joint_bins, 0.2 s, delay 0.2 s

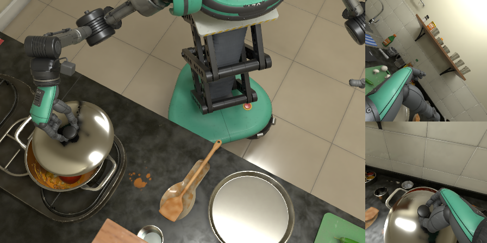R joints -10 50 64 112 60 -92 39, 366 -583 1079, 36 31 -88, 65 -76 0, 11, tips 15 28 124, 15 62 125, 6 45 63, -10 43 56, -22 42 51. L joints 41 31 -10 109 -93 48 -117, 545 83 1226, -3 -100 6, -100 3 -2, 96, tips 15 12 123, 21 -106 124, 4 -106 125, -13 -107 122, -28 -104 102. Torso joints 259. Camera 771 -392 1939, -38 10 -92, 27 96 0

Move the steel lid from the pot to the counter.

130 133 129 127 130 124 131 0 128 130 127 128 126 127 128 128 128 128 128 128 128 128 128 128 128 128 128 128 128 128 255 128 128 128 128 128 128 128 128 128 128 128 128 128 128 128 128
